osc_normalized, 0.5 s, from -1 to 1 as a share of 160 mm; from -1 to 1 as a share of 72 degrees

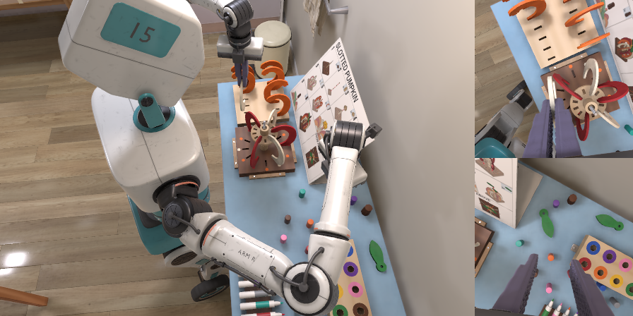R 443 -280 304, 14 0 -99, 0 -100 0, 47. L 369 161 309, 0 0 -100, 83 -57 0, 5. Base. Camera 83 -537 1138, 16 47 -87, 91 -41 -6

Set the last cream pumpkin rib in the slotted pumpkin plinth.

[0.000, 0.000, 0.000, 0.000, 0.000, 0.000, 0.27, -0.096, -0.220, 0.098, 0.001, 0.003, -0.451, 1.00, 0.000, 0.000, 0.000]
